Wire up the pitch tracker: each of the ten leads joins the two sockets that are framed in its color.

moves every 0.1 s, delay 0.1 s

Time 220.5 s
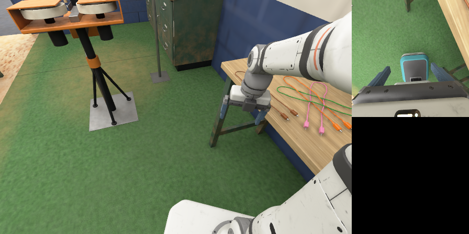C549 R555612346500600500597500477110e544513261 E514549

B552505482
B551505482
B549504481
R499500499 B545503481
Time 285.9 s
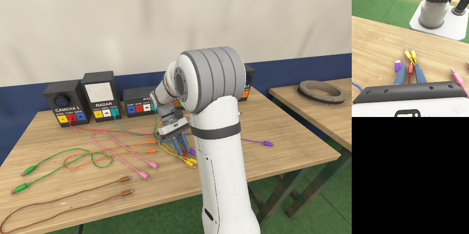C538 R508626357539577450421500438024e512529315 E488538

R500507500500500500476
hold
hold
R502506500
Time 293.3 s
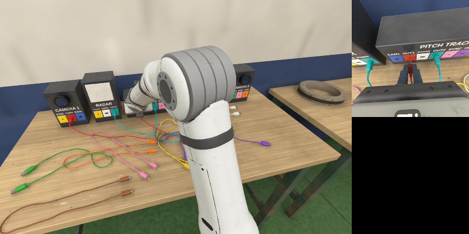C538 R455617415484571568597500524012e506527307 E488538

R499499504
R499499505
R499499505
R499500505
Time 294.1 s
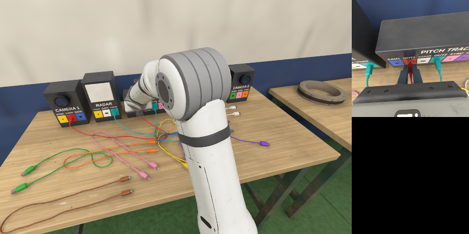C538 R454616419484571568597499524012e505528310 E488538

R498501509501500501500
R498501510
hold
hold
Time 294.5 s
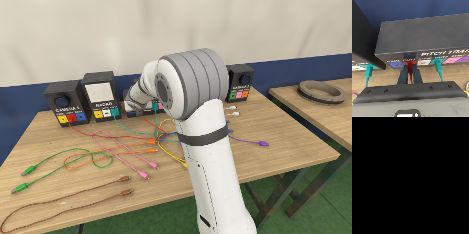C538 R454616420483571568597500524012e505529311 E488538

R499501505
R500501503
R500500501
R501500499500500500500
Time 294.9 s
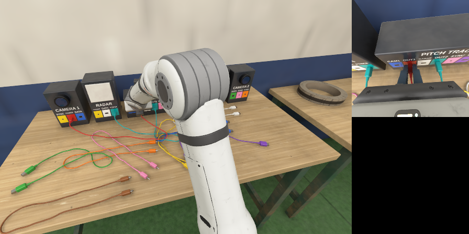C538 R454616419483571569597500524012e505528310 E488538

hold
hold
R501500499499500499510
hold
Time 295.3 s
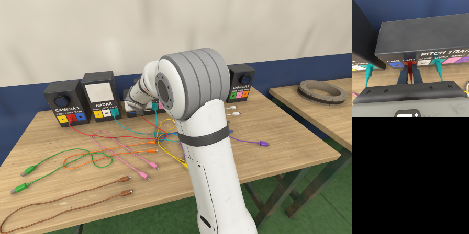C538 R454616419483571568597500525012e505528310 E488538

R501500499500501500500
hold
R500498499
R502492495
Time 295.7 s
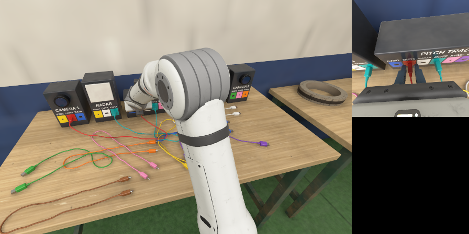C538 R454616419484571568597500524022e505528310 E488538

R507485490500501500500
R524482488500506500500
R542484488499513500506
R555490492498519500500
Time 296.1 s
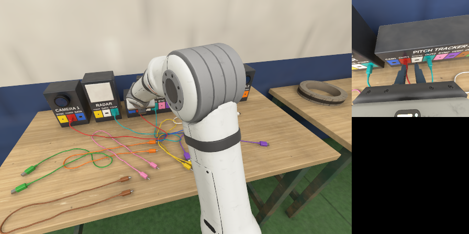C538 R467609414492571570599500511022e510524303 E488538

R559496495498524499500
R561500496498528499500
R560500496498530500500
R559500497498531500500
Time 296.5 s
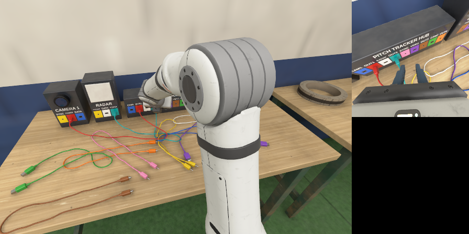C538 R493609412520573565596500471028e515522300 E488538

R557500497498532500500
R555501497498532500500
R554500497498531500500
R555500497498531501500
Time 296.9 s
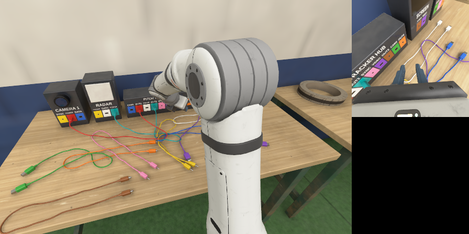C538 R514609411543575550576500435028e517523303 E488538

R556500497499531501500
R558501497499531501500
R560502497499530501500
R560504496499527501500
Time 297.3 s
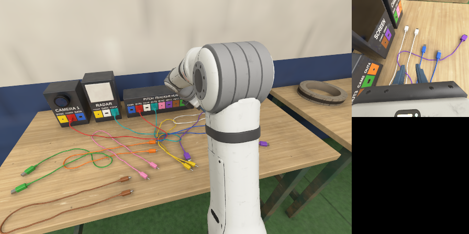C538 R542609409559577523536500407028e521526311 E488538

R557507496499524501500
R547513497500518500500
R535517498500512500500
R519517498500507500500
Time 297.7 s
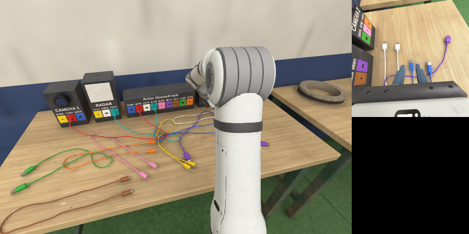C538 R559614408562578508514500401028e527530319 E488538

R507514499
R500508500
hold
hold
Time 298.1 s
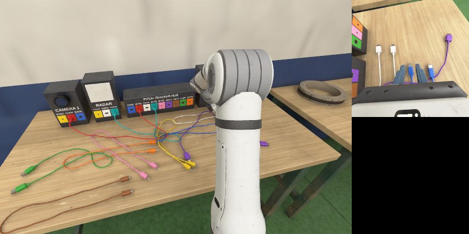C538 R560618408562578507511500401028e527531321 E488538

R500500500
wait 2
R499504500500499500500
R498510500500498500500
R498515500500496500500
R498517500500495500500
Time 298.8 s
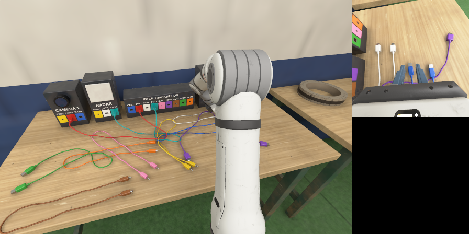C538 R560622408562578509514500401028e527531322 E488538

R499515500
R499512500
R500508499
R500505499
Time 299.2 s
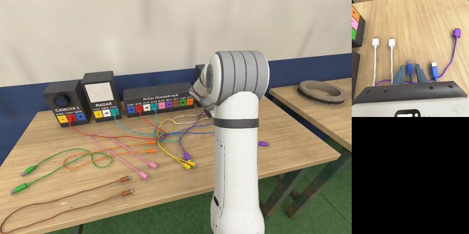C538 R560627408562578510517500401028e527532323 E488538

hold
R500503500500500500500
R500503500500500500472
hold
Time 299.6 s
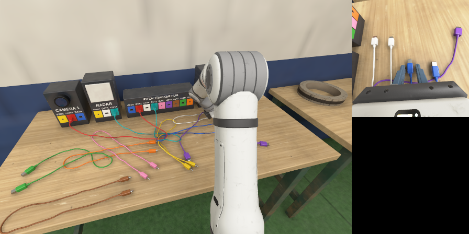C538 R560628408562578511517500401027e527532324 E488538

hold
hold
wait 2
R501502501
R501498501
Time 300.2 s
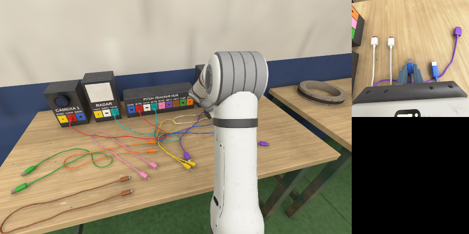C538 R560627408562578511517500401015e527532324 E488538

R501493501
R500483500
R500475499
R500475500
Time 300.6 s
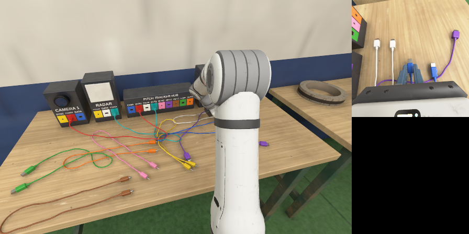C538 R560621408562578511517500401015e527530321 E488538

R500481501
R500490500
hold
hold
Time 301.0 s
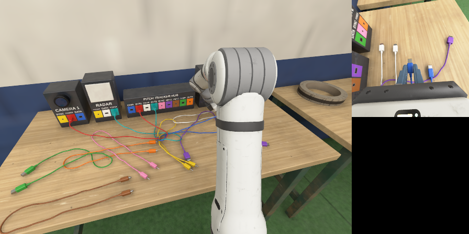C538 R560616408562578511517500401015e527529319 E488538

hold
R492493500500498500500
R481486500500494500500
R465480500500489500500
R453477499500484500500
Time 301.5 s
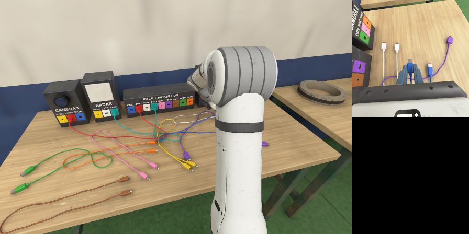C538 R551611408561578516525500403015e524527315 E488538

R443480499500479500500
R438487499500475501500
R436494500500473501500
R436498499500471501500
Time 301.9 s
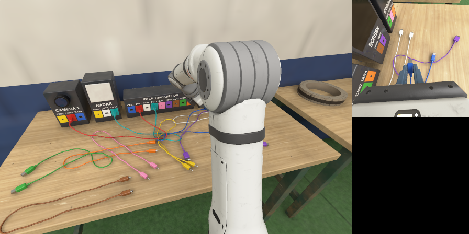C538 R526605408552578536557500418015e519523305 E488538

R436500499500469501500
R436500499500468500500
R436500500500468500500
R436500499499468501500
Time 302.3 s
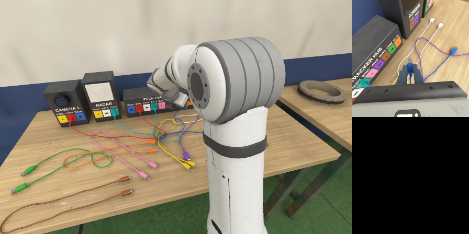C538 R502605407534578553585499447015e516521298 E488538

R436500500499469501500
R436500500500470501500
R435502500500471501500
R436503500500474501500
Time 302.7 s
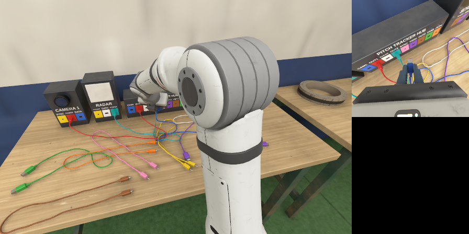C538 R474605407507578562599499489015e512522298 E488538

R440507501500478501500
R448512503500482501500
R464520506500487501500
R481525509500492500500
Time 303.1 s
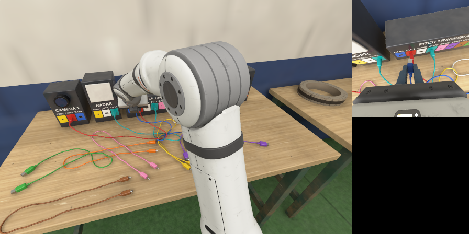C538 R450609407488579561598500520015e505525304 E488538

R492521510
R497514508
R499506505
hold
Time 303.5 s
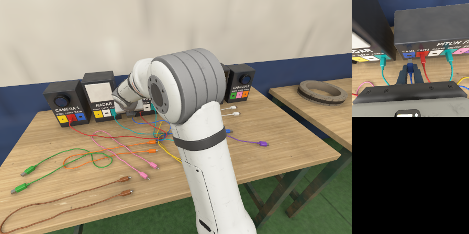C538 R446617411485578560597500524015e502528308 E488538

R501500500
hold
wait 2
R499499501
R498499502
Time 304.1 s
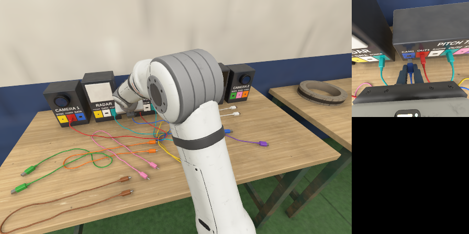C538 R446617412485578560597500524015e502528308 E488538

R498500504
R499500505
R499500505
R499500504
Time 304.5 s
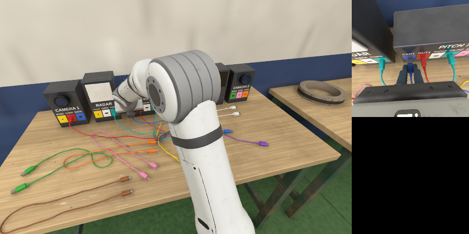C538 R446617413485579560597500524015e501529310 E488538

R499500505
R499500506
R499501508
R498501510
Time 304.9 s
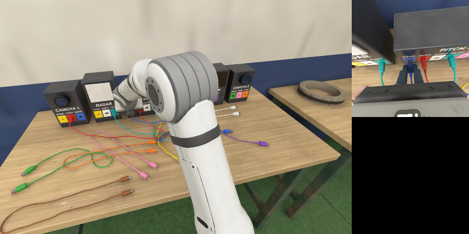C538 R445617415485579560597500524015e501530312 E488538

R498501510
R498501511502500501500
R498501511
hold
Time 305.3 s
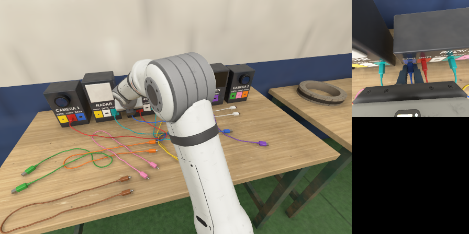C538 R445617417485579560597500525015e500531313 E488538

hold
hold
R500500503501501500500
R501500500500501500500
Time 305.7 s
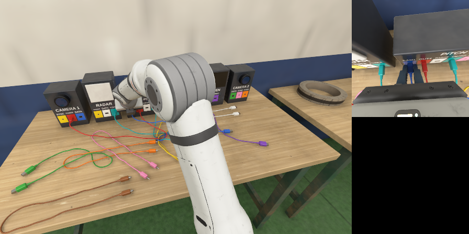C538 R445617417485578560597500524015e500531312 E488538

R501500499500500500500
hold
hold
R501500499499500500510
hold
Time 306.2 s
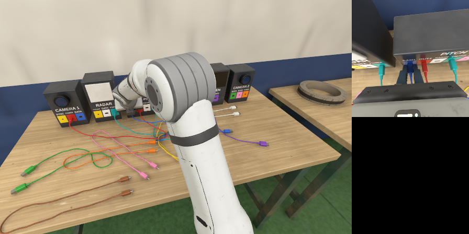C538 R445617416485579560597500524015e501530312 E488538

hold
hold
hold
hold
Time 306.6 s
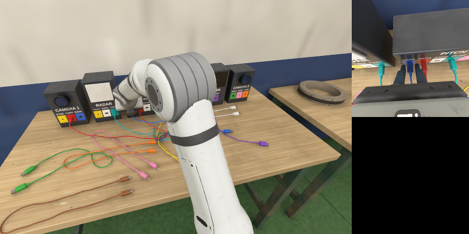C538 R445617416485579560597500524025e501530312 E488538

R501495497
R503486492
R510481483501506500500
R521482473500517499500
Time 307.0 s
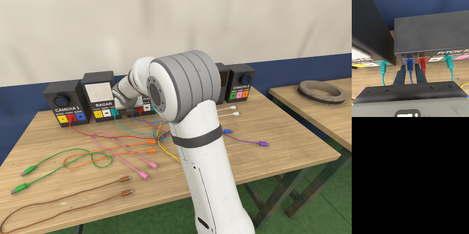C538 R448611411489578561598500518025e503528308 E488538

R528487469500526499518
R529494471500531500500
R528499475500532500500
R527500477499532499500
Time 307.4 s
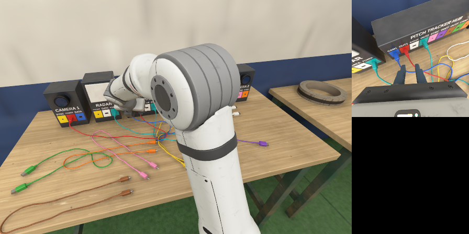C538 R459609401513578561598500479025e505524299 E488538

R525500478499532499500
R523500479500533500500
R522501480500533500500
R523500480500532499500
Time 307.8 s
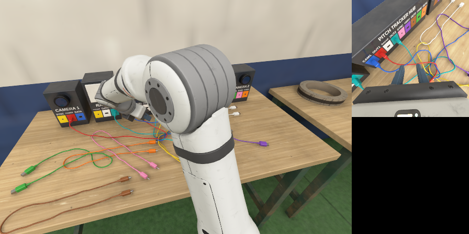C538 R469609391539579548577501437041e502525300 E488538

R522500481500532499500
R521500481499532499500
R521500482499532500500
R522500482500531500500
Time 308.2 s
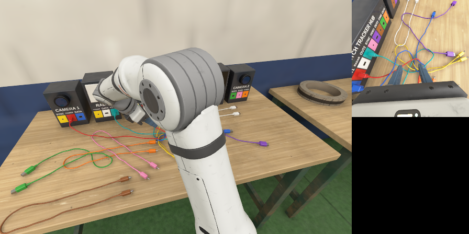C538 R479609383557579525540500408043e500527303 E488538

R521500481500531499500
R521500481500532499500
R522500481500532500500
R523500480500532500500
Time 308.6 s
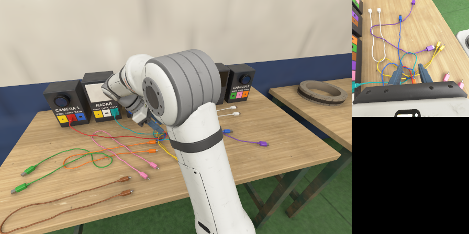C538 R488609375562578496494500400043e502528307 E488538

R524501478499532500500
R524502478499531500500
R526503477500531500500
R527504475500531499500
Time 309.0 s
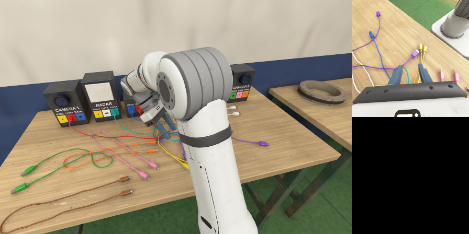C538 R500610364552578465444500417043e507527309 E488538

R527508476499528499500
R524514478499524500500
R517517484500517500500
R509516492500508500500
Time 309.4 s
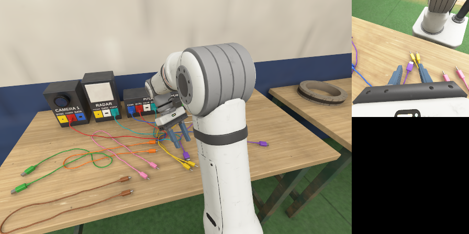C538 R508615356539578451422500437043e514526309 E488538

R503511497500502500500
R500505499
R500501500
hold
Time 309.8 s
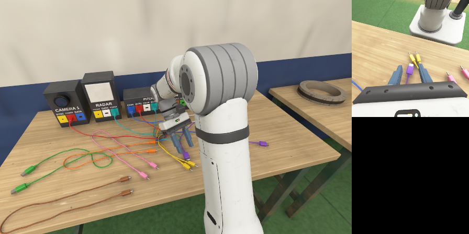C538 R509618356538578451421500439043e514526310 E488538

hold
hold
R501504500
R502510500
R502515500500499500500
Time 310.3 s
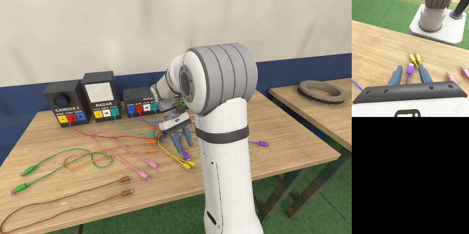C538 R509619356538578451421500438043e514526311 E488538

R502517500
R502516501500499500500
R501513500
R500509500
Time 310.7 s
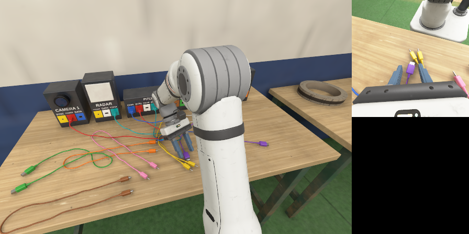C538 R510626356539578451422500437043e513528314 E488538

R500505500
R500504500500500500460
R500504500501500500460
R500504500501500499460
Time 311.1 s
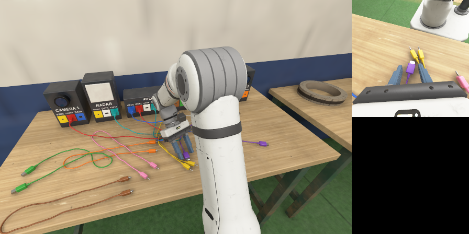C538 R510628356539578450422499437043e513528314 E488538

R501503500501500499460
hold
hold
R502503501
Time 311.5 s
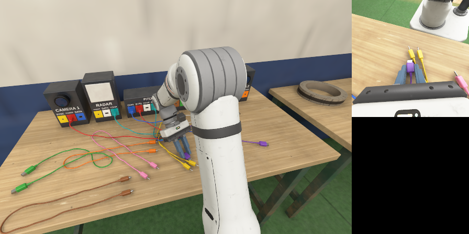C538 R509627356539577450422498437020e513528315 E488538

R502499501
R502494501
R502485501
R500476500
